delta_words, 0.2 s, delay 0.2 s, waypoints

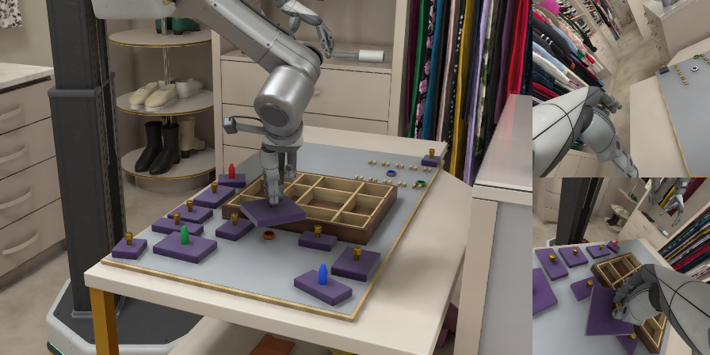R 14 457 1113, 1 100 -2, 2 2 100, 10, tips 17 41 136, 26 64 135, 6 69 136, -11 43 71. L 109 321 1821, 0 100 0, -100 0 0, 104, tips 9 10 133, 25 -112 135, 6 -113 135, -11 -113 131. Base. Camera 563, 0 35 94, 100 0 0

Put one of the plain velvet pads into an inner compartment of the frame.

R right 44 up 11 away 47 tipnear 1 ccw 16 close 10t502508498i498492497m500500500r500500500 L right 1 tipaway 0 B500500500
